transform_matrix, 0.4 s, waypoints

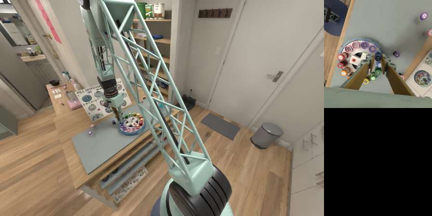R 737 -47 106, 0 0 -100, 95 32 0, 25. Base. Camera 41 150 746, 55 -54 -64, -70 -71 0
matrix: -0.322 0.947 -0.001 0.737 0.947 0.322 -0.004 -0.047 -0.003 -0.002 -1.000 0.106; gripper: 0.025
base: 0.000 0.000 0.000

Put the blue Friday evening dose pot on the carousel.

matrix: -0.322 0.947 0.000 0.736 0.947 0.322 -0.004 -0.046 -0.004 -0.001 -1.000 0.094; gripper: 0.020
